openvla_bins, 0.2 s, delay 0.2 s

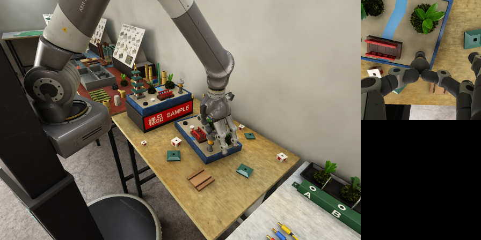R 126 57 739, 2 82 57, 59 45 -67, 2, tips 0 -15 158, 30 95 176, 0 11 160, -30 97 176. Base. Camera 581, 0 -83 -56

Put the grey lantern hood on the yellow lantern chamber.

128 129 128 128 128 128 5 128 125 129 128 128 128 128 133 130 128 128 128 128 128 128
